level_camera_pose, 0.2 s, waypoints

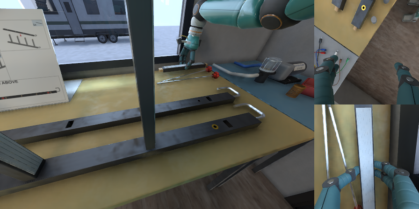R 157 212 596, -14 99 1, -28 -5 96, 27, tips 0 -22 145, 12 22 146, -12 22 147. L -572 91 -147, -18 98 12, 69 21 -69, 126, tips 0 75 145, 12 -74 147, -12 -74 147. Base. Head -40 40. Camera 253, 0 64 77, 100 0 0
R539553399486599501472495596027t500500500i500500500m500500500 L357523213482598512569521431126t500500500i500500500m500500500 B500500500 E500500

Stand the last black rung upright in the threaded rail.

R539546399486599501472495596013t500533482i500474489m500472488 L357523213481597513569522431126
